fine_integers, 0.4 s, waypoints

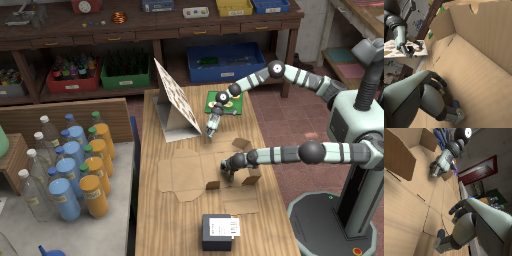R 676 -168 880, 28 8 -96, 38 91 18, 26, tips 13 13 91, 13 65 92, 5 37 62, -8 34 55. L 624 36 820, 14 6 -99, -23 97 2, 25, tips 16 -13 90, 14 -64 90, 5 -37 63, -9 -34 55. Base. Camera 831 1120 2069, -4 -75 -65, -99 9 -5
67557,-16843,88026,5969,28114,1974,2556,1329,1286,9052,1326,6546,9190,511,3657,6227,-837,3367,5515,62425,3587,82017,-3500,29744,634,2507,1632,-1283,9035,1355,-6444,8976,511,-3656,6285,-867,-3426,5500,0,0,0

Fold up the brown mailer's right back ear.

71035,-16832,82577,6180,27596,1755,2580,1317,1280,9057,1322,6586,9206,510,3663,6207,-836,3366,5475,62298,3827,80038,-3548,29880,1050,3248,1531,-1185,9036,1057,-7743,9567,512,-3652,6290,-867,-3426,5490,3,-3,-1
